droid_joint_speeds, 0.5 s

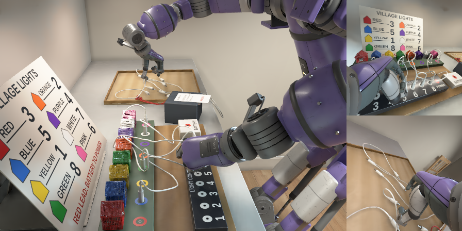R joints 112 50 -109 71 80 -102 157, 486 -430 59, 0 0 -100, -71 -71 0, 35, tips 15 12 111, 15 81 112, 7 43 74, -10 41 66. L joints 48 96 -61 120 -19 9 140, 382 266 80, -2 -66 -75, -100 3 0, 0, tips 14 -37 106, 19 -56 111, 7 -45 63, -10 -43 56. Torso joints 423. Base. Camera 464 893 465, -4 -92 -40, -100 5 -1

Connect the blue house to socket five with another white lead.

[0.00, 0.00, 0.00, 0.00, 0.00, 0.00, 0.00, 0.63, 0.000, 0.000, 0.000, 0.000, 0.000, 0.000, 0.000, 0.000, 0.000, 0.000, 0.000, 0.000, -0.07, -0.08, 0.18, -0.16, -0.26, 0.34, 0.11, 1.00, -0.003, 0.024, 0.019, -0.005, -0.019, 0.018, 0.000, -0.002, -0.002, -0.002, -0.001, -0.002, 0.000, 0.000, 0.000, 0.000]
